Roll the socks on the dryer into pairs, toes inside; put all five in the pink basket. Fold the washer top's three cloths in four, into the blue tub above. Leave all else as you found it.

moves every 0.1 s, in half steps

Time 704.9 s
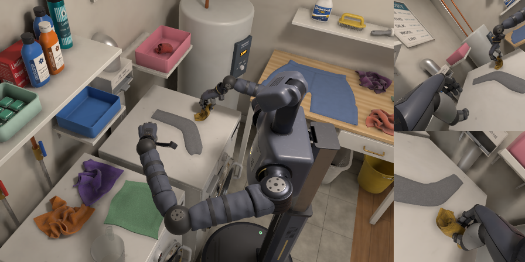C545 R533832622503600500404503526012t516535624i521561625m504561625r488557622l472558609e631786592 L469784517497590543505544410041t515481624i521425626m504425626r487425622l472422610e501759403

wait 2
Rt500506498
R498500500498500498500
R496496498497498492500
R492492499497494486500
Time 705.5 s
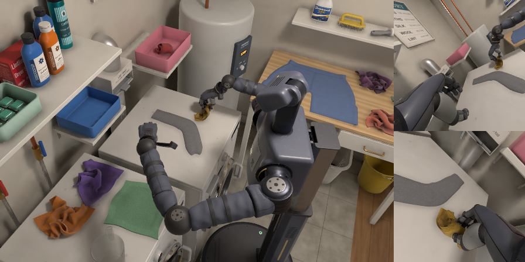C545 R533831622507600499403507525011t516535624i521561625m504561625r488557622l473558609e630785594 L469784517497590544505544410041t515481624i521425626m504425626r487425622l472422610e501759403

R488490501495492480500
R486490501494492474500
R486490501494490472500
R484490499494488472500
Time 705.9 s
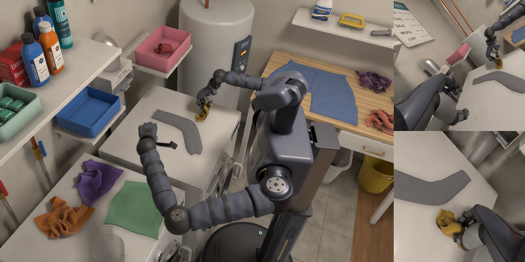C545 R531829622526596495405527517011t516535624i521561625m504561625r488557622l473558609e620777604 L469784518497590543505544410041t515481624i521425626m504425626r487425622l472422610e501759403

R482492497496490472500
R482494499496490472500
R480498499496488472500
R478502498496488474500
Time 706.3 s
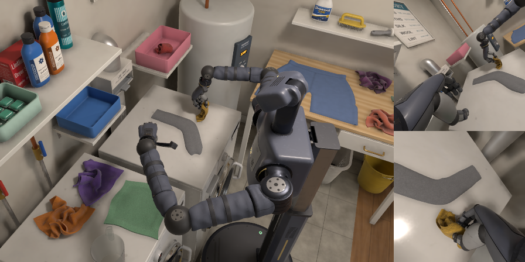C545 R527828622547588496412547508011t516535624i521561625m504561625r488557622l473558609e606766613 L469784517497590543505544410041t515481624i521425626m504425626r487425622l472422610e501759403

R476504498498488474500
R476504498498488474500
R476502502500490474500e382372507
R476502502500490478500e389404490
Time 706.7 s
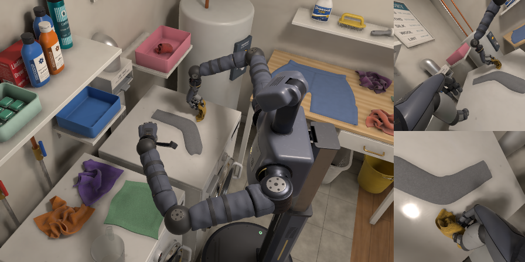C545 R523829622564577500423564501011t516535624i521561625m504561625r488557622l473558609e583741617 L469784518497590543505544410041t515481624i521425626m504425626r487425622l472422610e501759403

R480504495501492484500e413446484
R486502497501494490500e447476488
hold
hold
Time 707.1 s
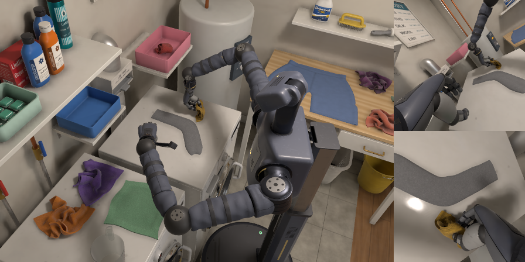C545 R520829621569572503428569498011t516535624i521561625m504561625r488557622l473558609e570734614 L469784517497590543505544410041t515481624i521425626m504425626r487425622l472422610e501759403

R500498500500500500500
hold
hold
hold
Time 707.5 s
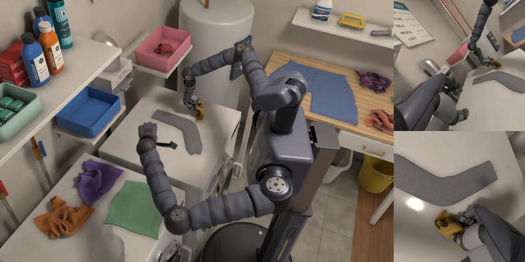C545 R520829621569572503428569498011t516535624i521561625m504561625r488557622l473558609e570734614 L469784517497590544505544410041t515481624i521425626m504425626r487425622l472422610e501759403

R502500500
hold
hold
hold
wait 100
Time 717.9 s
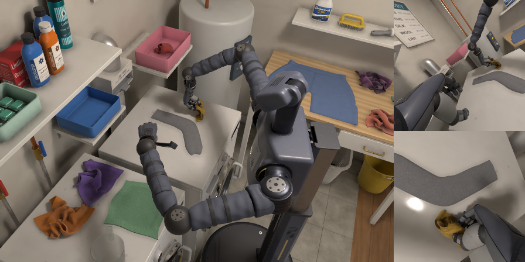C545 R520829621569572503428569498011t516535624i521561625m504561625r488557622l473558609e570734614 L469784517497590544505544410041t515481624i521425626m504425626r487425622l472422610e501759403

R496504498500498498500
R490510495500496494500
R485514491499496492500
R483516491501496490500
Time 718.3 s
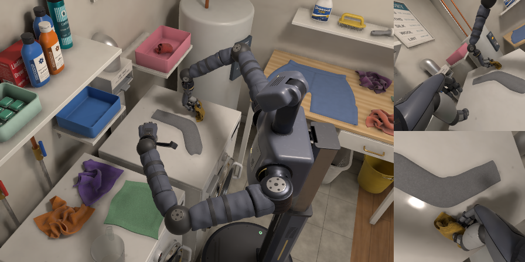C545 R519831621572569504431572496011t516535624i521561625m504561625r488557622l473558609e564733612 L469784517497590543505544410041t515481624i521425626m504425626r487425622l472422610e501759403

R485514491501496492500
R489512493500496494500e463496485
R494508496e473494488
R496504498e487494493
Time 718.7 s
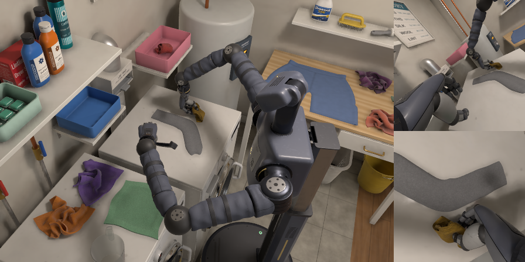C545 R516834619575566506434575495011t516535624i521561625m504561625r488557622l473558609e555733609 L469784517497590543505544410041t515481624i521425626m504425626r487425622l472422610e501759403

R496506500500500502500e492498497
R494506500e494504498
R494506500500500502500e496504498
R494506498500500504500t500505499
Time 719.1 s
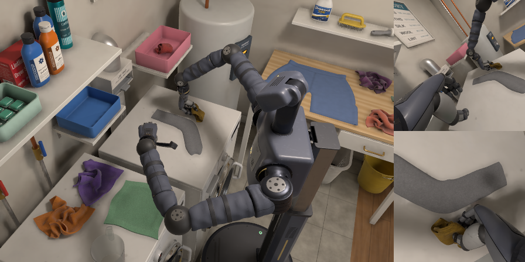C545 R515835619574567506434575495011t516535624i521561625m504561625r488557622l473558609e554733609 L469784517497590543505544410041t515481624i521425626m504425626r487425622l472422610e501759403

R494504498500500506500t500504499i500498499m500499500r500501500l500501500
R496502498499500508500t499500500i500499500m500500501r500504500l500504500e506494502
R498502500499500512500t499497500i500501500m500501500r500505500l500506500
R496500500499500514500t499496500i500502500m500502500r500505500l500506500
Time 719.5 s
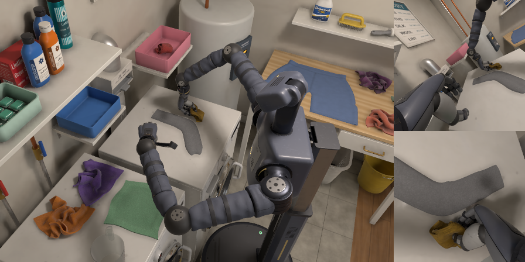C545 R513836619570571506429570494014t515533624i521561625m504561625r488560622l473562609e556732609 L469784517497590544505544410041t515481624i521425626m504425626r487425622l472422610e501759403

R496500498499500516500t500497500
R498500500499500520500t500497500i500503500m500502500r500504500l500503500
R498500500498500524500i500502500
R498498500498500528500t500496500i500503500m500503500r500504500l500503500
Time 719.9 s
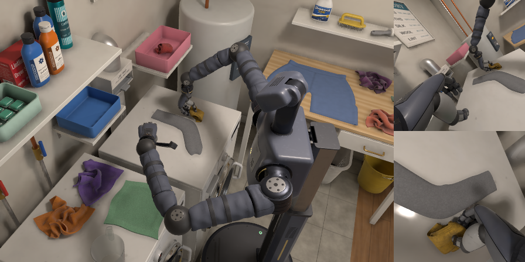C545 R512836619558581505419558494020t515529624i521565625m504564625r488565622l473566609e565733613 L469784517498590544505544410041t515481624i521425626m504425626r487425622l472422610e501759403

R498498500498500526500r500502500
R498498498498500522500i500501500
R500500498499500514500t500501500
hold
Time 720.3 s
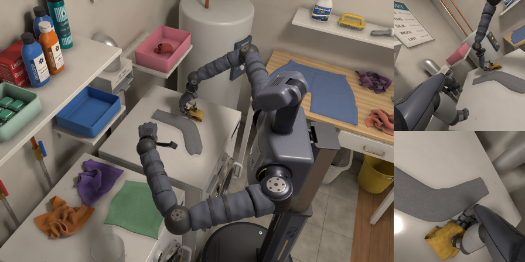C545 R511836619544590504410544493025t515526624i521566625m504566625r488567622l473568609e576736616 L469784518497590544505544410041t515481624i521425626m504425626r487425622l472422610e501759403

Rr500498500l500498500
Rt501505499i500498499m500498499r500494500l500495500
Rt501507498i500496499
hold
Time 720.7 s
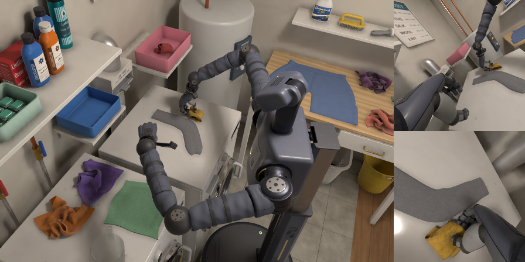C545 R511837619544590504410544493020t516530623i521565625m504565625r488562622l473564609e576736616 L469784517497590544505544410041t515481624i521425626m504425626r487425622l472422610e501759403

Rt500504499
hold
Rt500501500l500499500
hold
Rt500499501i500501501
Rt500498501m500500501r500499500
Rm500499501l500499500
Ri500499500r500498500
Rm500498500l500498500
hold
Rr500499500
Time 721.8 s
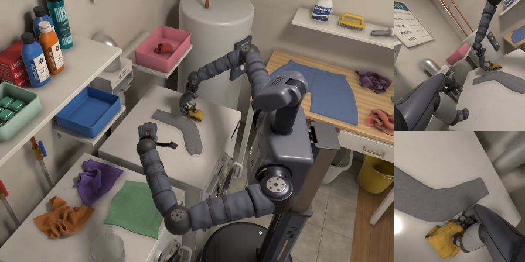C545 R511837619544590504410544493017t515531624i521563625m504563625r488559622l472560609e576736616 L469784517497590544505544410041t515481624i521425626m504425626r487425622l472422610e501759403

hold
R500498500500500496500t500499500m500501500r500501500l500501500
R498494500501502488500r500503500l500503500
R498494498501504484500t500491500i500508500m500509500r500509500l499512500
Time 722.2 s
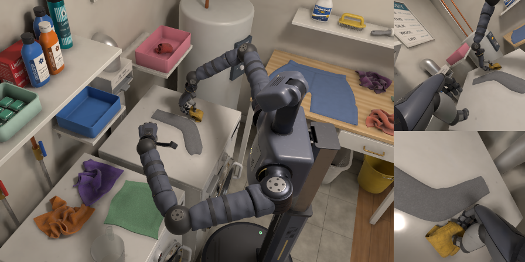C545 R511836619549587504413549494019t515530624i521564625m504564625r488560622l472562609e573735615 L469784518497590543505544410041t515481624i521425626m504425626r487425622l472422610e501759403

R498494498501504484500t500493501i500507500m500507500
R498494498501504490500t500492500i500508500m500508500r500512500l501510500
R502498498500504498500t500496500i500505500r500507500l501505500
R506500500500504502500t500493500i500507500m500507500r500510500l501508500
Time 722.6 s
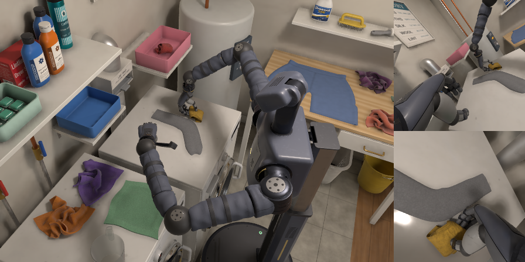C545 R511835618554584502416554497037t515521624i521573625m504573625r488572622l473574609e568733613 L469784517497590544505544410041t515481624i521425626m504425626r487425622l472422610e501759403

R506498500500504504500t500496500i500504500m500504500r500505500l500505500
R506498500500504506500t500493500i500507500m500507500r500508500l500508500
R508500497499502508500t500498500i500503500m500504500r500504500
R512500497499502508500t500492500i500507500m500507500r500507500l500507500
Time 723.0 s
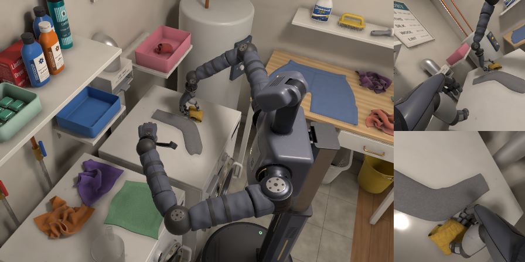C545 R513835618549587501413549499050t515515624i521580625m504580625r488580622l473583610e573734615 L469784517497590544505544410041t515481624i521425626m504425626r487425622l472422610e501759403

R512500497501502508500t500497500i500503500m500503500r500503500l500505500
R512498499501504510500t500492500i500507500m500507500r500507500l500506499e543514507
R512498497501504512500t500496500i500502500m500503500r500503500l500504499e542512505
R510500495501502512500t500492500i500507500m500507500r500507500l500504499e538510503
